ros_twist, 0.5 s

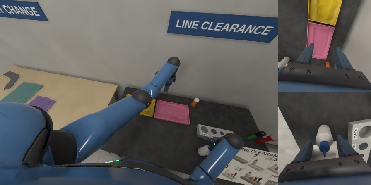R 345 -418 966, 1 -1 -100, 100 1 1, 74. L 667 -58 1151, 0 0 -100, 100 2 0, 62. Base. Camera 104 18 1750, 60 15 -78, 24 -97 0

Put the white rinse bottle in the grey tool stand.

right_twist: {linear: {x: 0.001, y: 0.000, z: -0.038}, angular: {x: 0.01, y: 0.01, z: 0.00}}
right_gripper: {position: 0.049}
left_twist: {linear: {x: 0.000, y: 0.000, z: 0.000}, angular: {x: 0.00, y: 0.00, z: 0.00}}
left_gripper: {position: 0.062}
cmd_vel: {linear: {x: 0.000, y: 0.000}, angular: {z: 0.000}}
